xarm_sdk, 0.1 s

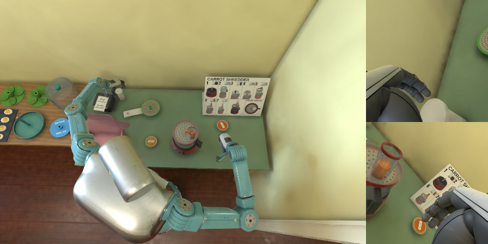R 455 -250 302, 0 0 -100, 77 64 0, 50, tips 15 14 125, 21 79 125, 4 79 126. L 504 564 104, 1 0 -100, -98 19 0, 66, tips 15 -6 125, 21 -87 126, 4 -87 125. Base. Camera 27 -257 1468, 34 21 -92, 52 -85 0
right.set_servo_cartesian([455.2, -249.8, 302.0, 179.9, 0.1, 129.7])
right.set_gripper_position(443)
right.move_thumb(15.0, 14.1, 124.6)
right.move_index(21.3, 78.8, 125.4)
right.move_middle(3.7, 79.3, 125.5)
left.set_servo_cartesian([503.7, 563.9, 103.6, -179.7, 0.2, -100.9])
left.set_gripper_position(588)
left.move_thumb(15.3, -5.6, 124.5)
left.move_index(21.4, -86.9, 125.6)
left.move_middle(3.8, -87.1, 124.9)
base.move(0.0, 0.0, 0.0)

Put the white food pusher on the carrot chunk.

right.set_servo_cartesian([455.0, -249.8, 302.0, 179.9, 0.1, 129.7])
right.set_gripper_position(444)
right.move_thumb(15.6, 13.9, 124.5)
right.move_index(21.2, 78.6, 125.3)
right.move_middle(3.8, 79.4, 125.5)
left.set_servo_cartesian([503.2, 564.1, 103.9, -179.8, 0.2, -100.9])
left.set_gripper_position(566)
left.move_thumb(15.2, -8.2, 124.6)
left.move_index(21.4, -85.0, 125.6)
left.move_middle(3.9, -84.7, 125.4)
